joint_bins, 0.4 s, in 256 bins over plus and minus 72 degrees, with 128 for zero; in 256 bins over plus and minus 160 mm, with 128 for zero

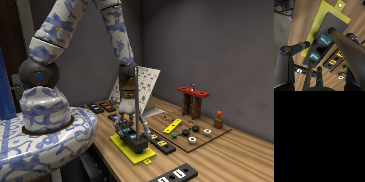R joints 9 25 -2 141 -4 15 -3, 340 -58 72, -3 -2 -100, 100 -6 -2, 121, tips 0 -37 147, 72 42 146, -73 42 146. Torso joints 578. Base. Camera 21 -615 431, 52 81 -28, 84 -54 -3

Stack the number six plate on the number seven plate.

129 101 129 126 129 157 126 216 128 129 127 128 128 128 128 128 128 128 128 128 128
